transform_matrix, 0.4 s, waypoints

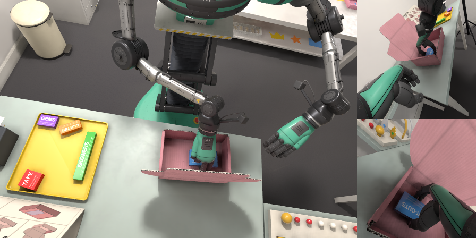R 472 77 779, 1 -1 -100, 100 0 1, 52, tips 15 11 124, 24 77 125, 6 78 125, -10 43 56, -22 41 51. L 416 296 850, 10 -10 -99, -64 76 -14, 26, tips 15 -26 125, 21 -68 125, 4 -67 126, -12 -67 121, -27 -70 109. Base. Camera 680 -75 1524, -43 7 -90, -6 99 10
right matrix: 0.000 1.000 0.006 0.472 1.000 0.000 -0.006 0.077 -0.006 0.006 -1.000 0.779; gripper: 0.052; thumb: 0.015 0.011 0.124; index: 0.024 0.077 0.125; middle: 0.006 0.078 0.125; ring: -0.010 0.043 0.056; little: -0.022 0.041 0.051
left matrix: -0.766 -0.635 0.096 0.416 -0.642 0.760 -0.100 0.296 -0.009 -0.138 -0.990 0.850; gripper: 0.026; thumb: 0.015 -0.026 0.125; index: 0.021 -0.068 0.125; middle: 0.004 -0.067 0.126; ring: -0.012 -0.067 0.121; little: -0.027 -0.070 0.109
base: 0.000 0.000 0.000

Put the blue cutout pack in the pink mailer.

right matrix: 0.001 1.000 0.002 0.471 1.000 0.000 -0.009 0.076 -0.009 0.002 -1.000 0.777; gripper: 0.063; thumb: 0.015 0.004 0.124; index: 0.024 0.087 0.125; middle: 0.006 0.085 0.125; ring: -0.010 0.042 0.057; little: -0.022 0.040 0.052
left matrix: -0.766 -0.635 0.095 0.416 -0.642 0.760 -0.100 0.296 -0.009 -0.138 -0.990 0.850; thumb: 0.015 -0.027 0.124; index: 0.021 -0.067 0.126; middle: 0.004 -0.068 0.126; little: -0.027 -0.071 0.109
